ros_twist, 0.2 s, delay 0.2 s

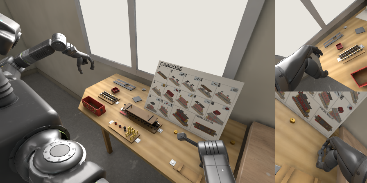R 444 -437 6, 0 0 -100, 100 0 0, 12, tips 17 27 107, 18 65 108, 6 44 65, -10 42 57, -22 41 52. L 440 343 197, 0 0 -100, -100 0 0, 60, tips 15 -9 124, 24 -84 125, 7 -84 126, -10 -40 66, -21 -39 60. Base. Camera 26 -451 586, 62 55 -56, 65 -76 -3

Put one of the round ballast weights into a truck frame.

right_twist: {linear: {x: 0.006, y: 0.128, z: 0.067}, angular: {x: 0.02, y: 0.01, z: 0.02}}
right_gripper: {position: 0.000}
right_thumb: {thumb_x: 0.000, thumb_y: 0.000, thumb_z: 0.000}
right_index: {index_x: 0.000, index_y: 0.000, index_z: 0.000}
right_middle: {middle_x: 0.000, middle_y: 0.000, middle_z: 0.000}
right_ring: {ring_x: 0.000, ring_y: 0.000, ring_z: 0.000}
right_little: {little_x: 0.000, little_y: 0.000, little_z: 0.000}
left_twist: {linear: {x: -0.001, y: -0.002, z: 0.001}, angular: {x: 0.00, y: 0.00, z: 0.00}}
left_gripper: {position: 0.060}
left_thumb: {thumb_x: 0.000, thumb_y: 0.000, thumb_z: 0.000}
left_index: {index_x: 0.000, index_y: 0.000, index_z: 0.000}
left_middle: {middle_x: 0.000, middle_y: 0.000, middle_z: 0.000}
left_ring: {ring_x: 0.000, ring_y: 0.000, ring_z: 0.000}
left_little: {little_x: 0.000, little_y: 0.000, little_z: 0.000}
cmd_vel: {linear: {x: 0.000, y: 0.000}, angular: {z: 0.00}}
